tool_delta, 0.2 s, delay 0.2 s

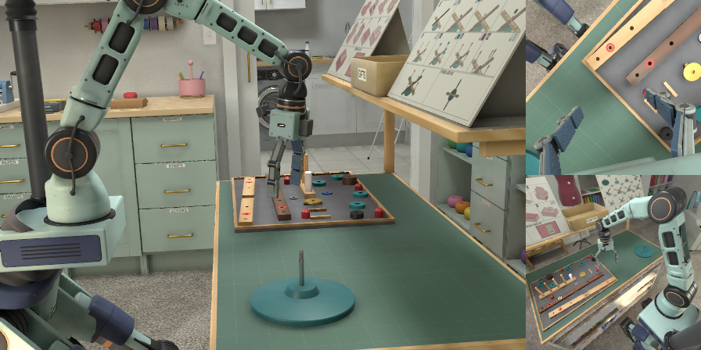R 36 353 1405, -11 99 4, 43 1 90, 118. Base. Camera 1204, -1 22 97, 100 4 0

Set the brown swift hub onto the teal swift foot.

R491546514494512532489 B500500500
